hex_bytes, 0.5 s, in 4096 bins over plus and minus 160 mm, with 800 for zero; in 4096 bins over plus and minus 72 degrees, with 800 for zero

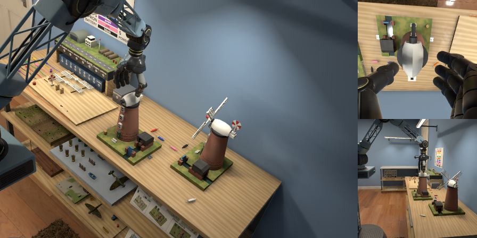R -81 809 1306, -4 100 3, -78 -5 63, 73, tips 0 -49 176, 30 46 178, 0 47 178, -30 47 178. Base. Camera 1106, 11 58 80, 98 -18 0

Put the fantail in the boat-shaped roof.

8078247C28008008007838007BC81A8008A181980085280D80087F80D800800800
